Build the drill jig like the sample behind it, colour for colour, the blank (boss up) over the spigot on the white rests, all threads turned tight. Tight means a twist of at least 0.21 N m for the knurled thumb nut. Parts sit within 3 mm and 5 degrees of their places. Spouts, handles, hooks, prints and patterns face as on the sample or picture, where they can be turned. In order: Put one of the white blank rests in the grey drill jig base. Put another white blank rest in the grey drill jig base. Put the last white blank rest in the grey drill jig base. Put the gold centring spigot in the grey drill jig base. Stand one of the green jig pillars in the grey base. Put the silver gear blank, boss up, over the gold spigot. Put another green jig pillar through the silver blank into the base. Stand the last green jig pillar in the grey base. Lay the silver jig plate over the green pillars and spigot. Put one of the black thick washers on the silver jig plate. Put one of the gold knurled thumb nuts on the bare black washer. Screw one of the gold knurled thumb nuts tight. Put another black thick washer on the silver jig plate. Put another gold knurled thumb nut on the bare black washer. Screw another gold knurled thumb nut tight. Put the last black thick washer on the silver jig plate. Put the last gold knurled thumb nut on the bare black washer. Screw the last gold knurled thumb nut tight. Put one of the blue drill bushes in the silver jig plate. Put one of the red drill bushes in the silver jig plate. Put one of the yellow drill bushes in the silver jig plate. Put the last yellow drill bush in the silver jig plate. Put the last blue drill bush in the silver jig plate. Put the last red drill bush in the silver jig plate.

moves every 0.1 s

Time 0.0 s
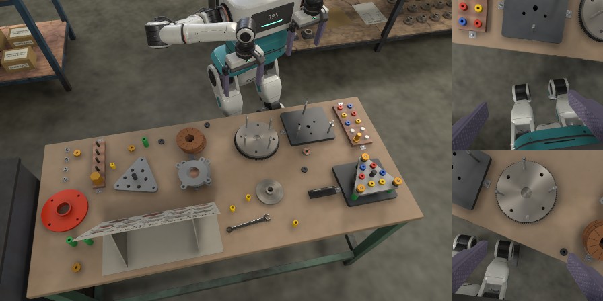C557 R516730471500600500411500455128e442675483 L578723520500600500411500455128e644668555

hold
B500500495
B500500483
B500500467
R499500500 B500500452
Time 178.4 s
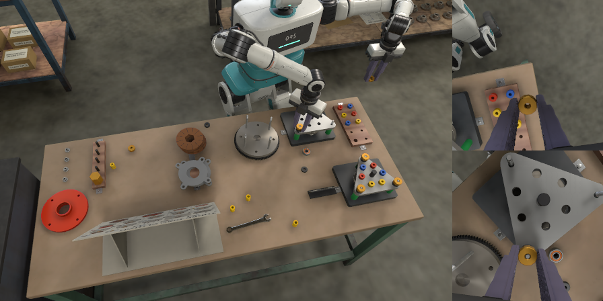C557 R575764450500600500579500439029e509660449 L653746501500600500599500514029e683699567

hold
hold
hold
R500499500500500500511
hold
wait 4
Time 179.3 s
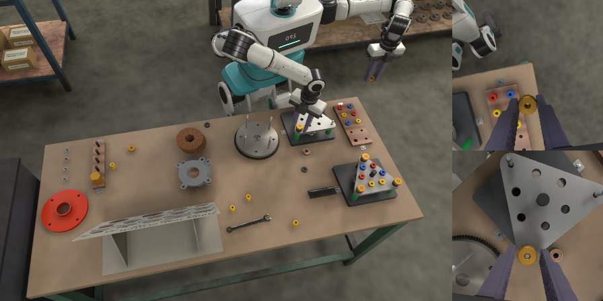C557 R575763450500600500579500439040e509660449 L653746501500600500599500514029e683699567

R499500500500488501500
R499500500500467500500
R500500500500453500500
R500501500500449500500
R500500500500448500500
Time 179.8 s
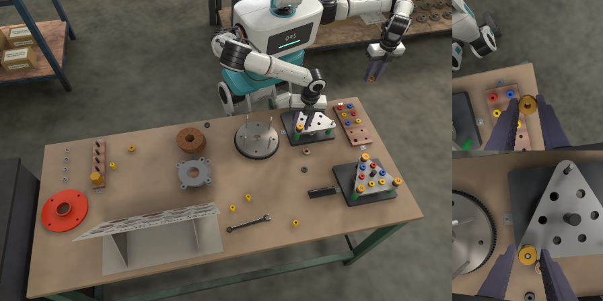C557 R575764450500600500600500505040e507665445 L653746501500600500599500514029e683699567

R500500500500448500500e495512493
R500500500500448500500
R500500500500448500500
R500500500501448500500
R500500500501448500500e496510494
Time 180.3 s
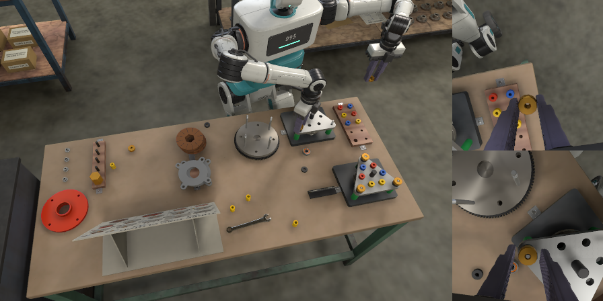C557 R575763449499600500551500586040e504673441 L653746501500600500599500514029e683700567

R500500500500448499500
R500500501500448499500
R500501500500448500500
R500501500500448500500e499509496
R500500500500448500500
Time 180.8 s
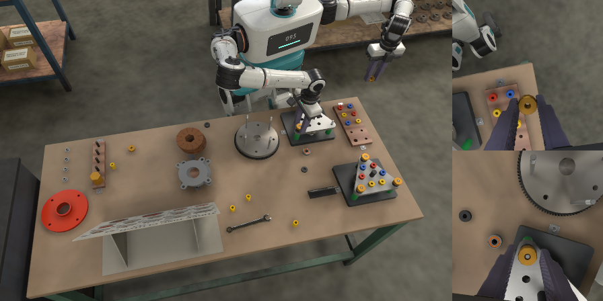C557 R575764450500600500456500590040e503678438 L653746501500600500599500514029e683699567

R500499500500448500500
R500500500500449500500
R500500500500449500500e499507498
R500500500500448500500
R500500500500448500500
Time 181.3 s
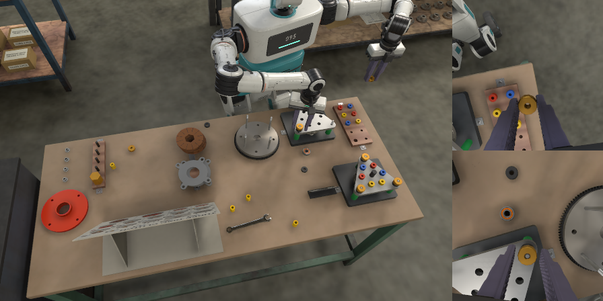C557 R575763450501600500401501514040e502683436 L653746501500600500599500514029e683700567

R500500500500448500500e500506498
R500500500500448500500
R500500500500448500500
R500501500500448500500
R500500500500448500500e500507498
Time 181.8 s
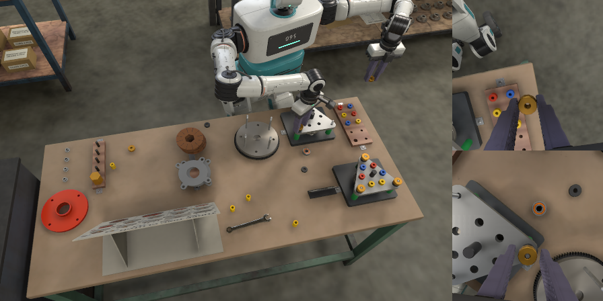C557 R575764450501600500433501426040e501688435 L653746501500600500599500514029e683699567

R500500500500448501500
R500500500500460500500
R500500500500480500500
hold
hold
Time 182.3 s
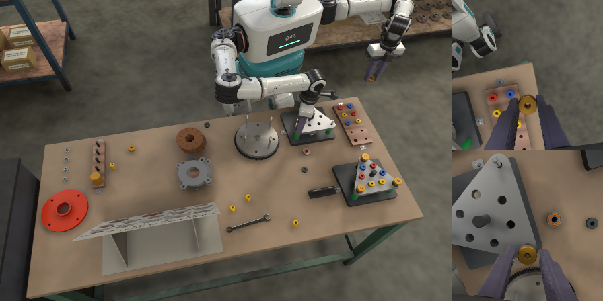C557 R575763450500600500475500403040e502690434 L653746501500600500599500514029e683699567

R500500500500501500460
hold
hold
hold
hold
hold
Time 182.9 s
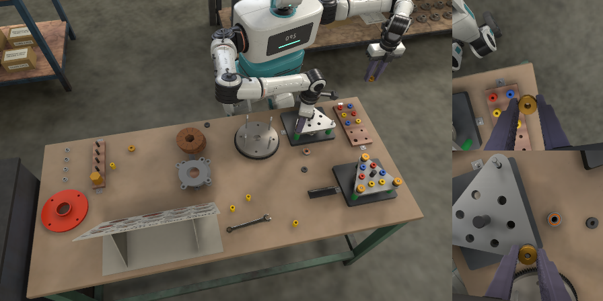C557 R575763450500600500474500403029e502690434 L653746501500600500599500514029e683699567

R500500500500512500500
R500500500500532500500e500493502
R500500500500547500500
R500500499500552500500
R500500499500552500500
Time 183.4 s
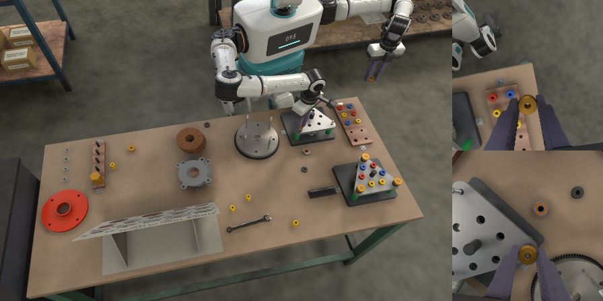C557 R575763450500600500423501436029e501688435 L653746501500600500599500514029e683700567

R500500499500552500500e501489503
R500500499500552501500
R500500499500552501500
R500500499500552500500
R500500499499552501500
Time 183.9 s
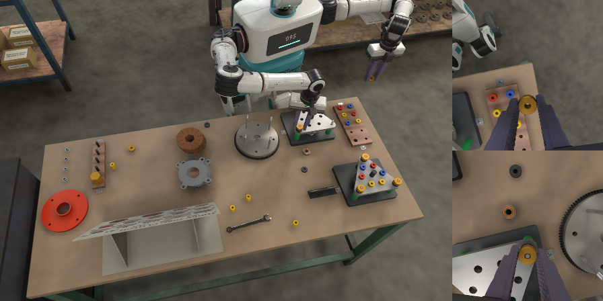C557 R575763450501600500404501528029e502683436 L653746501500600500599500514029e683699567

R500500499499552501500e503489504
R500500499500552500500
R499500499500552500500
R499500499500552501500e503489504
R499500499500552501500
